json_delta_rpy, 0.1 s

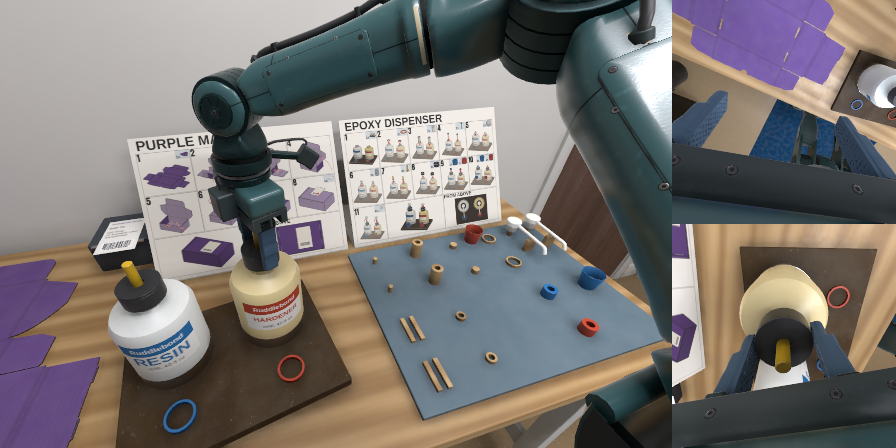R 468 -29 190, 0 1 -100, -94 -35 0, 53. L 411 442 423, 0 0 -100, 16 -99 0, 110. Base. Head -19 36. Camera 111 -28 487, 76 -26 -59, -32 -95 0

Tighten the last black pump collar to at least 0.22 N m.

{"right": {"position": {"x": 0.0, "y": 0.1, "z": 0.0}, "rotation": {"roll": -0.5, "pitch": 0.2, "yaw": -9.5}, "grip": 0.62}}
